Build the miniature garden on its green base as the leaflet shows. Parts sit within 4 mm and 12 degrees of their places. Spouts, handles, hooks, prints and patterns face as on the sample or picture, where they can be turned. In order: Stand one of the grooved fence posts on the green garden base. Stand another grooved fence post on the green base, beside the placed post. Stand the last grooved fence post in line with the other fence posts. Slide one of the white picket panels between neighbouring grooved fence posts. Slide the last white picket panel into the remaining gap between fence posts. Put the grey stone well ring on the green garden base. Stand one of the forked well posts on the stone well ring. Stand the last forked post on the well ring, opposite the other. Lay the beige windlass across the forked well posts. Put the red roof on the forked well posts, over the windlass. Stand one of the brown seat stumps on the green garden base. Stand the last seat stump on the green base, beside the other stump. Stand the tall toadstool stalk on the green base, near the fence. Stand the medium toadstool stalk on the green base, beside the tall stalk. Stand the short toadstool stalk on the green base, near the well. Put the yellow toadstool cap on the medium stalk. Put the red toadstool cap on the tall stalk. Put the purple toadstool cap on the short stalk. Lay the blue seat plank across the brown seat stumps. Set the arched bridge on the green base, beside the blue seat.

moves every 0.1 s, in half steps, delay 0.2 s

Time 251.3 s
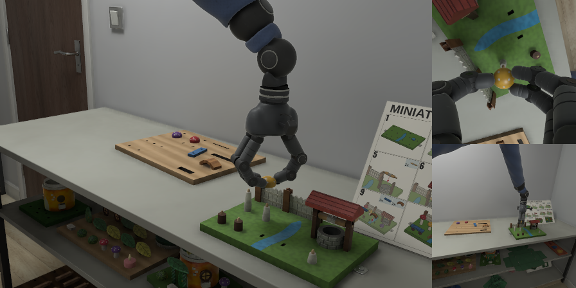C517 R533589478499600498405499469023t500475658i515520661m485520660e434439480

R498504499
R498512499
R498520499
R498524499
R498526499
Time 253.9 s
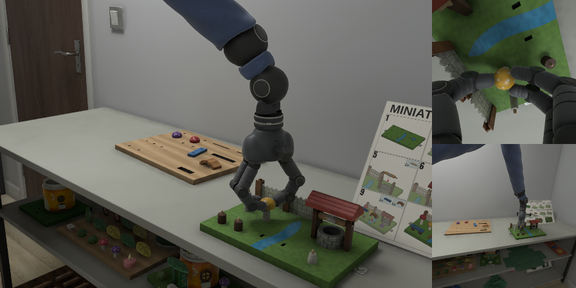C517 R533602478505600500405504469021t500475658i515519659m485518659e437447475

R497498498t500504499i500496499m500497499
R496498500t500499500i500501500m500501500
R496498500t500498499i500502500m500502500
Rt500497500i500503500m500503500
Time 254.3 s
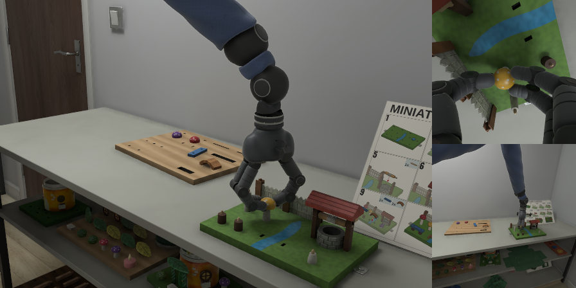C517 R533602478504600500405504469022t500474659i515519659m485519659e436446475

Rt500496500i500504500m500504500
Rt500490500i500512500m500513500
Rt500491500i500512501m500513501
Rt500497500i500508501m500509501
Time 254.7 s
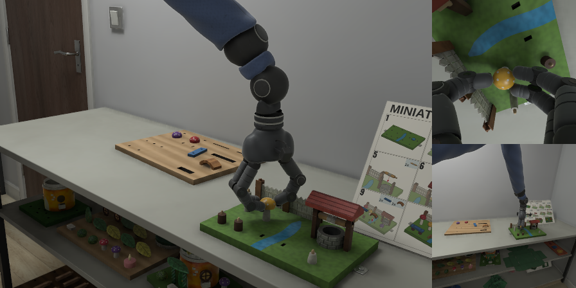C517 R533602478504600500405504469032t500469659i515524659m485524659e436446475

Rm500503500
Rm500500501
hold
hold
R497480501t500499500i500501500m500501500
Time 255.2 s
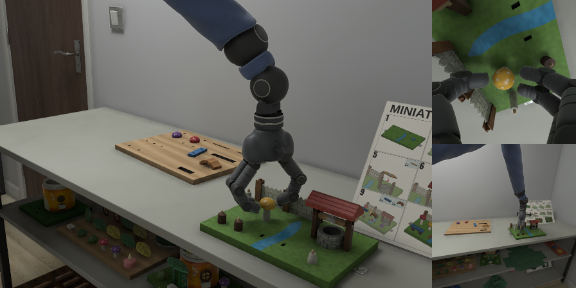C517 R533602478504600500405504469044t500466658i515532660m485533660e436446475

R496462507
R491446520
R484440537
R478438559
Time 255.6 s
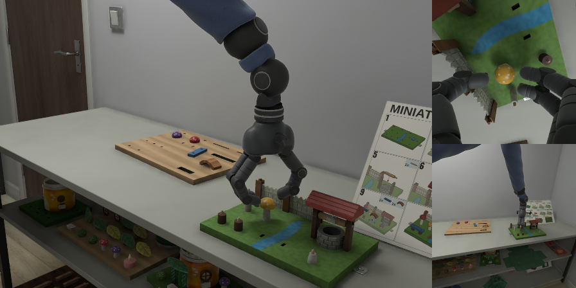C517 R533596480504600500405504469045t500465658i515533660m485533660e434442476

R471444580
R469454593
R467464596
R466472598501502503500
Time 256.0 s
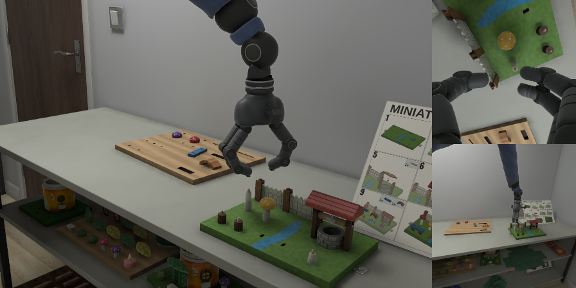C517 R527584496505600499405505469045t500465658i515533660m485533660e429432480

R465478600
R464482601
R464486601e513496535
R464488601
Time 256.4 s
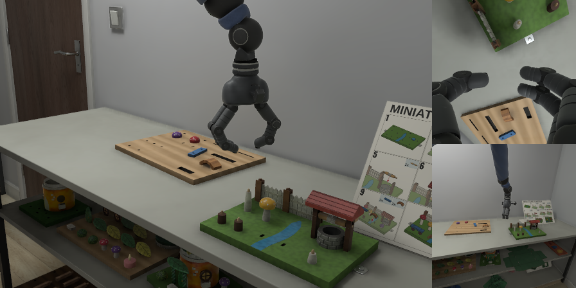C517 R520580518504600499405504470045t500465658i515533660m485533660e428428486

R464490601501500503500
R464492601
R464494601
R464496601
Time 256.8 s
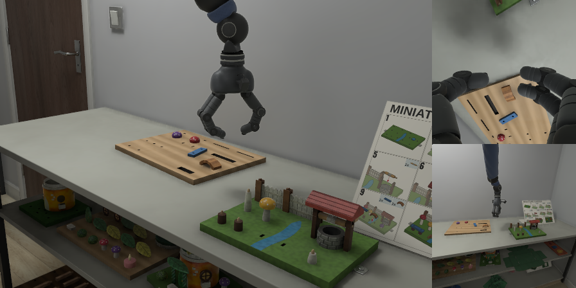C517 R513578540503600499405503470045t500465658i515533660m485533660e430426494

R464498601
R465498600
R464500601e522512556
R464502601501502503500
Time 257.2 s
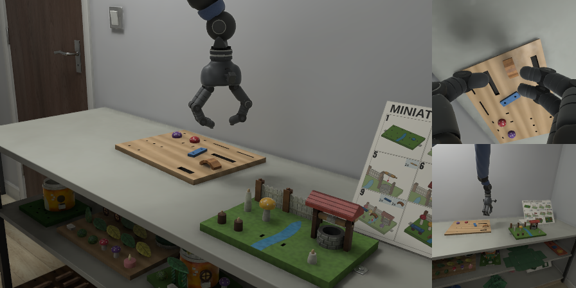C517 R506579562503600499405503470045t500465658i515533660m485533660e433426503

R464504601
R465506600
R463510599
R463514599
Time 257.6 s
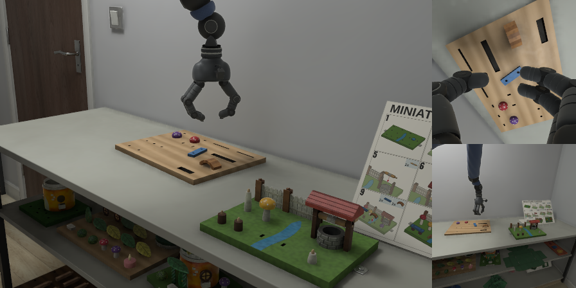C517 R499580584502600498404501471045t500465658i515533660m485533660e437428516

R466518598502500501500
R467528596e519526581
R467536592e519530581
R471540576e521536569
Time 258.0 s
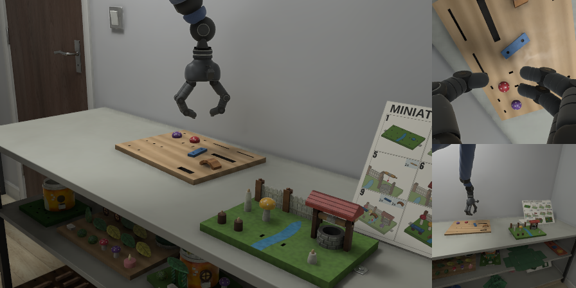C517 R492586606502600498404501471045t500465658i515533660m485533660e440431532

R480544555e530552540
R488542534502500501500e536560513
R491538516e531552506
R494526506
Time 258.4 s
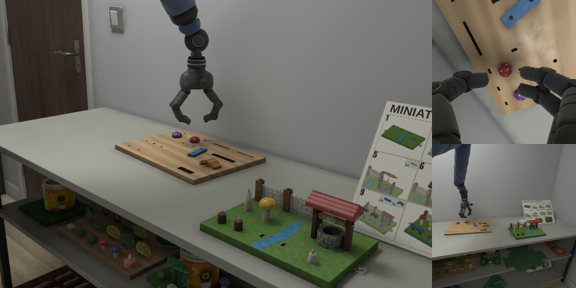C517 R487596619501600498404500471045t500465658i515533660m485533660e444439542

R496514503
R496504503
hold
hold
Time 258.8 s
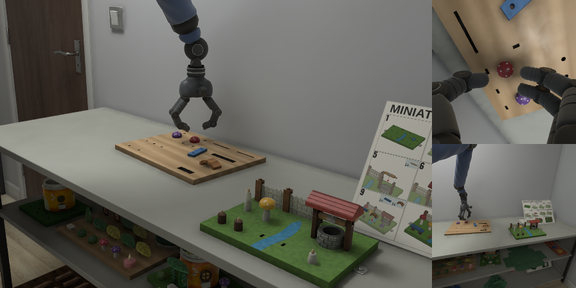C517 R487600621501600498404500471045t500465658i515533660m485533660e446443543

hold
R497506498
R497516498
R497526498
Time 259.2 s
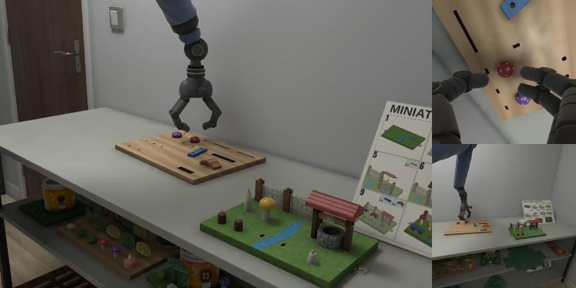C517 R487601621501600499404500471045t500465658i515533660m485533660e447443543

R497532498
R497528498
R498520499
R498512499
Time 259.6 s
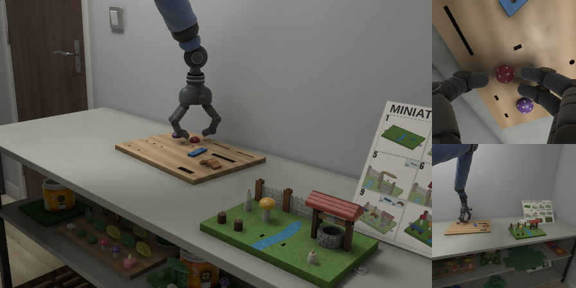C517 R487608620501600498404500471045t500465658i515533660m485533660e449447545

R497506498
hold
hold
Rt500502500i500496500m500496500
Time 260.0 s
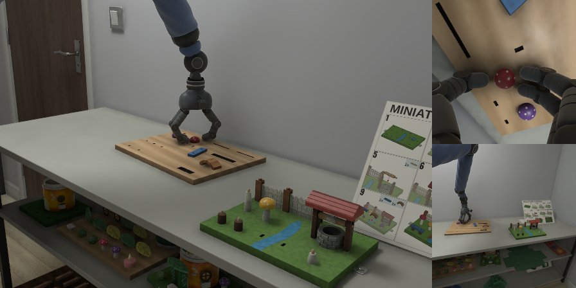C517 R487610620501600499404500471045t500465658i515533660m485533660e449449546

Rt500503500i500495500m500495500
Rt500504500i500495500m500495500
Rt500506500i500495500m500495500
Ri500495500m500495500
Rt500504500i500495500m500495500
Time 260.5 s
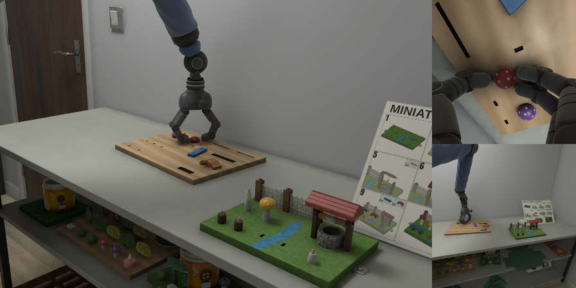C517 R487610620501600499404500471036t500469658i515528660m485528660e449449546

Rt500503500i500495500m500495500
Rt500503500i500495500m500495500
Rt500503500i500495500m500495500
Rt500501500i500495500m500495500
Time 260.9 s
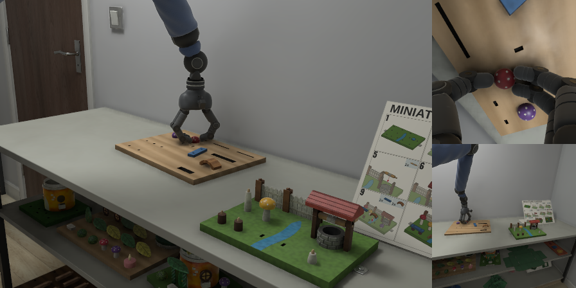C517 R487610620501600499404500471026t500474659i515522660m485523660e449449546

Rt500499500i500499500m500499500
Rt500503498i500498498m500497498
Rt500507496i500496497m500496497
Rt500509496i500494497m500494497
hold
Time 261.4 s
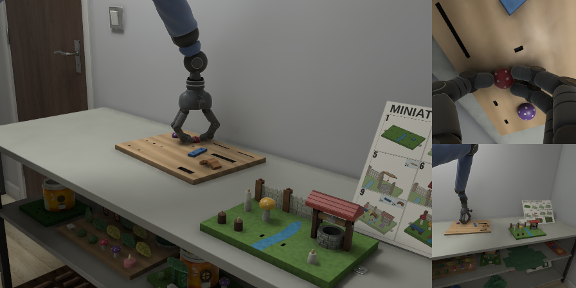C517 R486610620501600499404500471024t500474659i515520660m485521660e449449546

R498490499t500509497i500493497m500492497
R498484499i500492497
R497478501
R497474501m500491496
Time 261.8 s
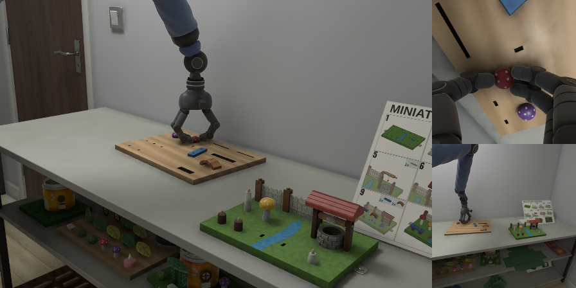C517 R487609620501600499404500471023t500475658i515520660m485521661e449448545

R498474499
R497478498
hold
hold
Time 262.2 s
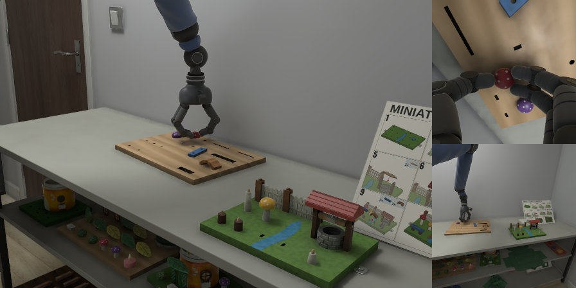C517 R487605620501600499404501471023t500475658i515520661m485521661e448445544

hold
hold
R501486489500502500500
R505476475
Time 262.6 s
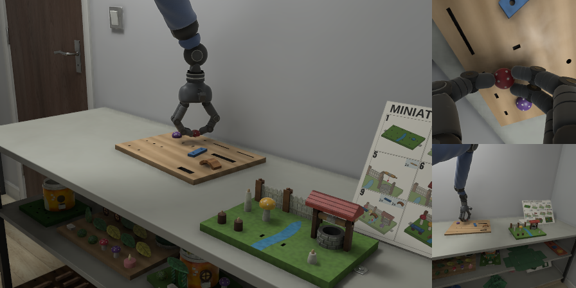C517 R486604620501600499404500471023t500475658i515520661m485521661e448445544

R508472457500504500500
R514474439500504500500
R520476419500506500500
R523478405500506500500
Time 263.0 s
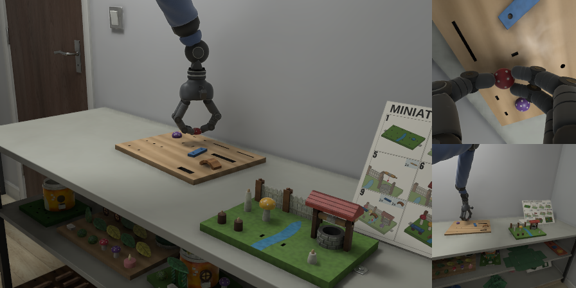C517 R488600613501600499404501473023t500475658i515520661m485521661e447443535

R525480402500508500500
R525480402500508500500
R524482401497506501500e491498438
R524484399497506501500e488496443
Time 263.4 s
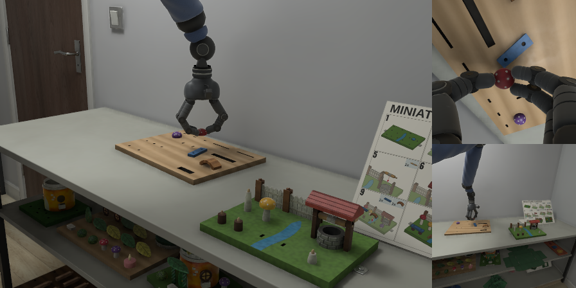C517 R494596594501600500402501478023t500475658i515520661m485521661e446442515

R525486402498508499500e488498443
R526486400498508499500
R526484400497506501500
R526486400497506501500
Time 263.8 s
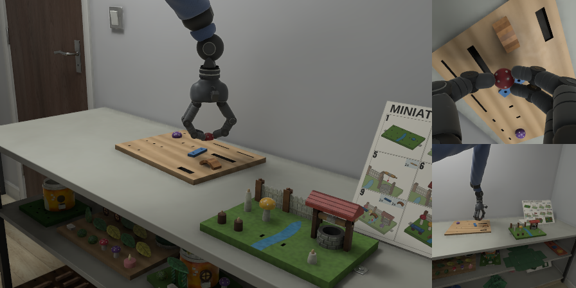C517 R500594572500600500401500483023t500475658i515520661m485521661e442440501

R525486402498508499500
R525488402500508500500
R526486400500508500500
R526486400498506499500e487496474
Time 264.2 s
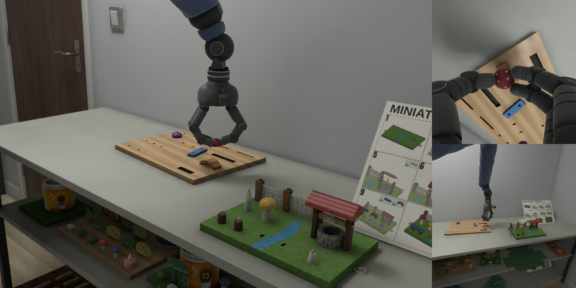C517 R506591550500600500401500488023t500475658i515520661m485521661e437438489

R525486402498506499500e488496480
R526486400497508501500
R526486400499508502500
R526488400500506500500
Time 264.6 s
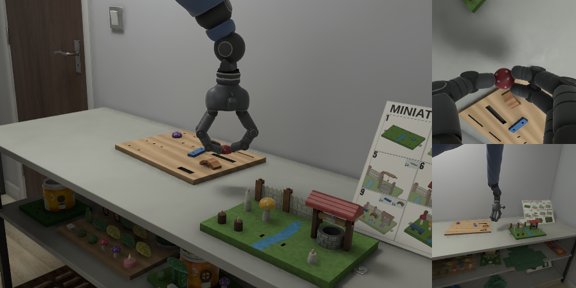C517 R512589529499600500400499494023t500475658i515520661m485521661e433436482

R524488399498506499500
R525488402498508499500
R521488413498506499500
R518490427498504499500
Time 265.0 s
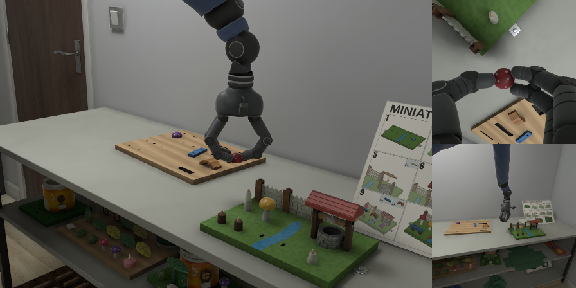C517 R518587507498600500400498499023t500475658i515520661m485521661e430436476

R513490443498504499500
R510492457500504500500t500508497i500492495m500491495
R506494469
R502494480
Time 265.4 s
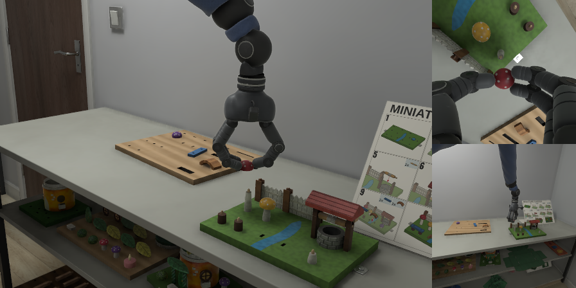C517 R523586492498600499400498503023t500475658i515520661m485521661e429436474

R499496490
R497496496498500499500t500505498i500494497m500493496
hold
R497496501
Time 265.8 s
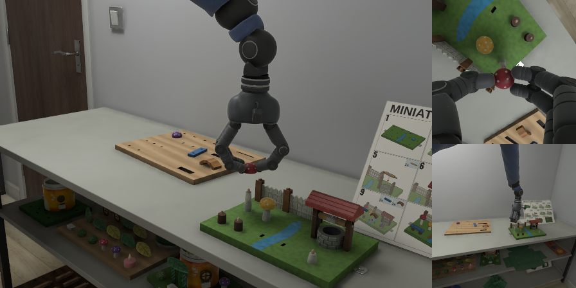C517 R523585489498600500400498503023t500475659i515520660m485521661e429436473

hold
hold
R498504499
R498512499
R497520501
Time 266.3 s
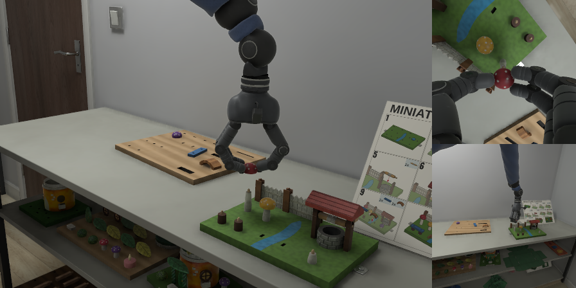C517 R523585489498600499400498503023t500475659i515520660m485520660e429436473

R497522501
R498524499
R498524499
R496518500
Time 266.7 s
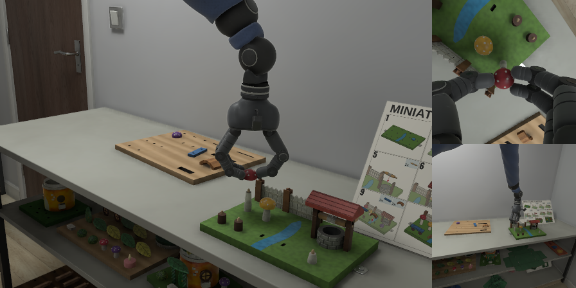C517 R524590489498600499400498503023t500475659i515520660m485520660e431440473

R496512500
R498506499
R498504499
R497504501
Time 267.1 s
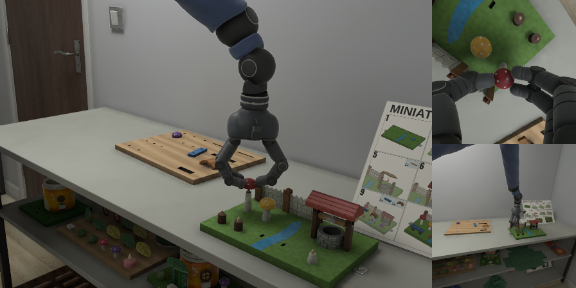C517 R523595489498600499400498503023t500475659i515520660m485520660e432442473

R497504501
R497502501
hold
hold
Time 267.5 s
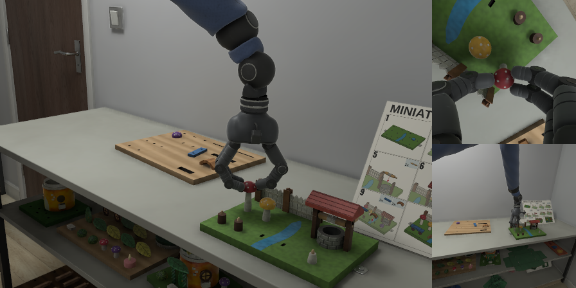C517 R524597489498600499400498503023t500475659i515520660m485520660e433443473

R497500498501502498500t500507498i500493497
R497502498500502496500t500510496i500491495m500490495
R498506499500500496500t500511496i500490495
R497508501499498493500t500513495i500489494m500488494
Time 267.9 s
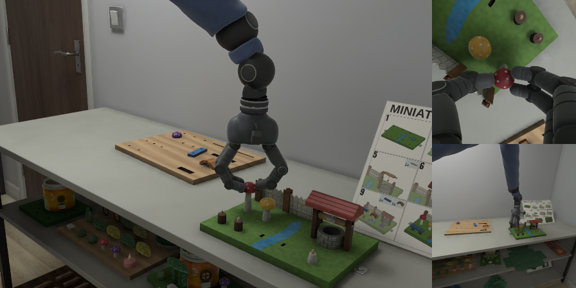C517 R524597489499600499400499504023t500474659i515519660m485520660e432443472

R497510501499500493500t500514494i500488494m500487493
R497508498501500494500t500515494i500487494m500486493
R497508498i500487493
hold
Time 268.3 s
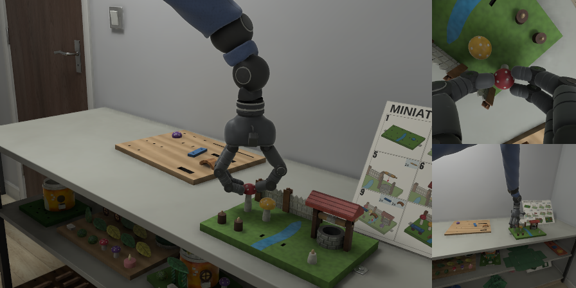C517 R524598489504600499400504504022t500475658i515520660m485520660e431443470

Ri500488494
hold
hold
R497502501
R497498501t500510496i500491496m500490496
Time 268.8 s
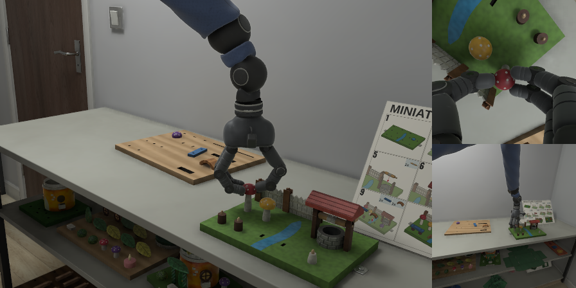C517 R524598489505600500400505504021t500476658i515518659m485519659e431443469

Rt500504499i500497499m500496499
R496498500t500499500i500501500m500501500
Rt500498500i500502500m500502500
R497498498t500497500i500503500m500503500
Rt500496500i500504500m500504500
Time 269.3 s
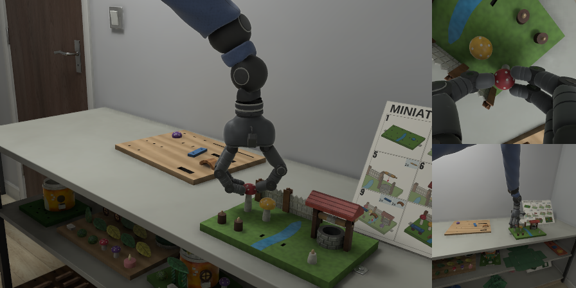C517 R524598489505600500400505504023t500474659i515519660m485520660e431443469

Rt500490501i500513500m500512500
Rm500512500
Rt500496500i500508501m500508501
Ri500504501
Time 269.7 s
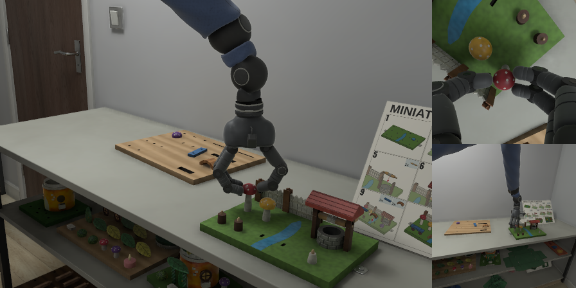C517 R524598489505600500400505504037t500468659i515527660m485528660e431443469

R494488506
R491478516498502499500i500501500
R486470533500504500500
R478470552500506500500
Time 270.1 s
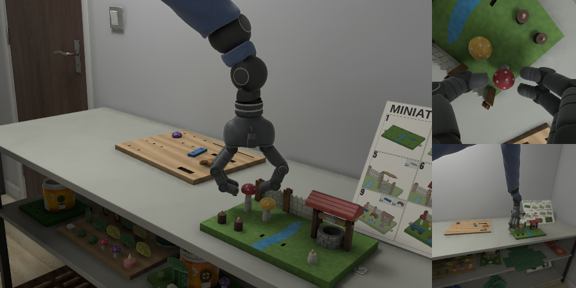C517 R523597490505600499400505504045t500466659i515533660m485533660e430441470

R471474573500506500500
R464478590499508502500
R460482599501510503500
R458486603502510501500
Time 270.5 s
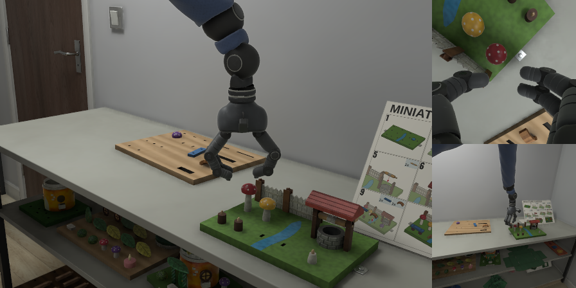C517 R519592503505600499400505508045t500466659i515533660m485533660e429438472

R460488604502510501500e519508524
R459490601502510501500
R459492601501510503500
R458492603501508503500
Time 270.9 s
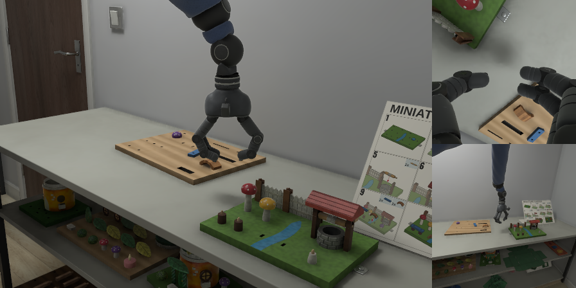C517 R510589525504600499401504516045t500466659i515533660m485533660e431437476

R460494604502508501500
R458496603502510501500
R459496601502510501500e533526539
R459496601502510501500e532522545
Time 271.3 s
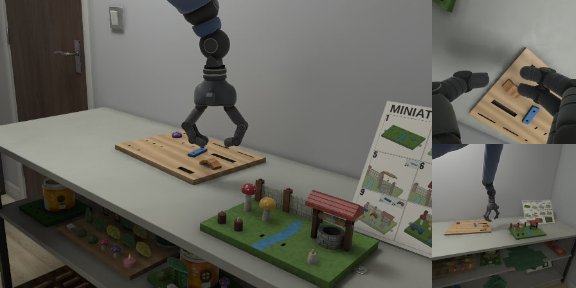C517 R502589548504600498403504523045t500466659i515533660m485533660e436441483

R458498603502510501500e532522550
R458498603502510501500
R461498602502510501500
R459498601502508501500
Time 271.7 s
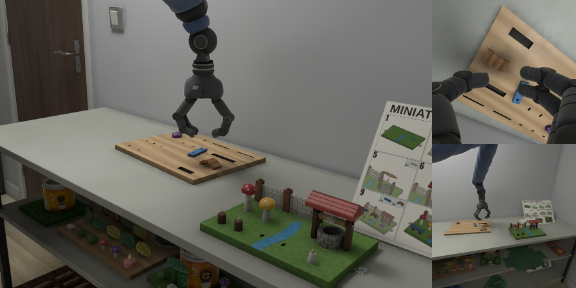C517 R494589570503600498405504530045t500466659i515533660m485533660e442443494

R459500601502508501500
R459500601502510501500e520506582
R459502601502510501500e516504587
R461504602503510502500e513506587
